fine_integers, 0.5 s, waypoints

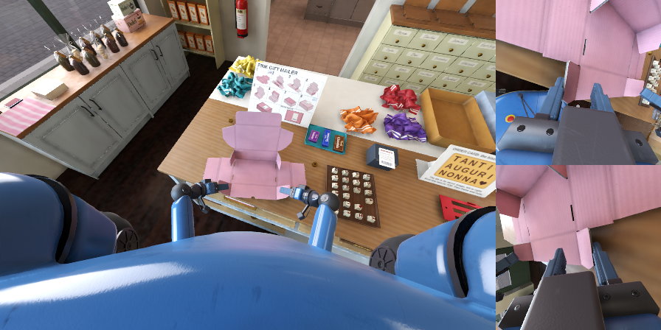R 384 -163 53, 41 57 -71, 0 -78 -62, 45. L 383 153 51, 42 -56 -72, -1 -79 61, 45. Base. Camera 90 5 828, 49 3 -87, 7 -100 0
38397,-16323,5266,-24251,1749,-5228,4516,38321,15332,5093,24314,1753,5325,4508,0,0,0

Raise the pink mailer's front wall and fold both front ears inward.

38710,-16312,5135,-24251,1819,-5333,17,38638,15365,5013,24257,1839,5402,0,43,2,1
